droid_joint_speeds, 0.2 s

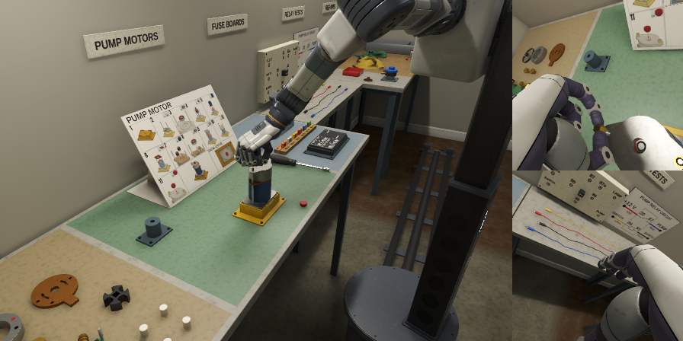R joints -46 65 92 129 93 -99 14, 305 -470 496, 0 0 -100, 100 0 0, 96, tips 15 -12 123, 21 106 124, 4 106 125, -13 107 122, -28 104 102. L joints 49 101 -96 119 23 -55 116, 318 563 160, 0 0 -100, -51 -86 0, 0, tips 18 -34 107, 22 -54 108, 7 -45 62, -10 -43 56, -22 -42 51. Torso joints 900. Camera -264 1165 608, 60 -64 -48, -73 -69 0

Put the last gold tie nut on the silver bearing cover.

[0.00, -0.01, 0.00, 0.00, 0.00, 0.00, -0.01, 0.00, 0.000, 0.000, 0.000, 0.000, 0.000, 0.000, 0.000, 0.000, 0.000, 0.000, 0.000, 0.000, 0.000, 0.000, 0.000, -0.02, -0.05, -0.04, -0.04, -0.07, 0.01, 0.07, 1.00, 0.000, 0.000, 0.000, 0.000, 0.000, 0.000, 0.000, 0.000, 0.000, 0.000, 0.000, 0.000, 0.000, 0.000, 0.000, 0.000]
